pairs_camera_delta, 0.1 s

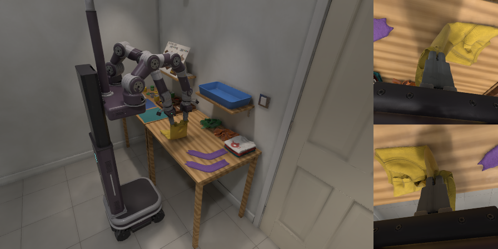R -11 -44 1593, -6 87 48, 54 43 -72, 3. L -109 -14 1538, 16 79 60, -54 -43 72, 2. Base. Camera 951, 2 -86 -50

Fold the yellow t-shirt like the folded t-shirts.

R: position x=-1 y=-1 z=+1 rotation rx=+0.0 ry=-0.1 rz=-0.1 grip=-3 | L: position x=-1 y=-1 z=+1 grip=+1 | base forward=+0 left=-6 turn_left=+0.0
